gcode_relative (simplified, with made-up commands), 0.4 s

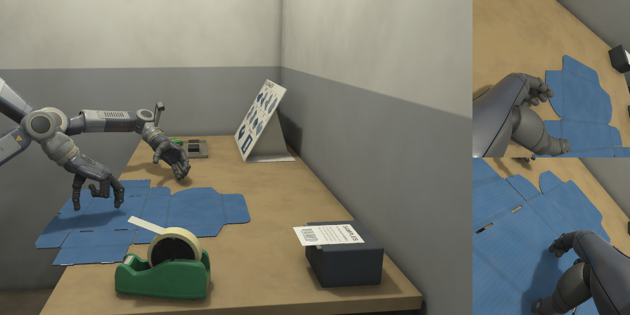R 502 -17 34, -2 -1 -100, 98 21 -2, 80, tips 15 -1 125, 23 95 125, 6 95 125, -10 40 66, -21 39 60. L 672 189 67, -7 -95 -31, -91 -7 42, 72, tips 15 -4 125, 21 -90 126, 4 -91 125, -12 -91 122, -27 -92 108. Base. Camera 768 -1007 422, 8 96 -27, 100 -9 -1

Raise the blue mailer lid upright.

T1 G91 G1 X0.0 Y0.0 Z0.0 A0.0 B0.0 C0.0 S80.2
T2 G91 G1 X10.1 Y-2.7 Z0.2 A-7.1 B1.7 C1.7 S71.8
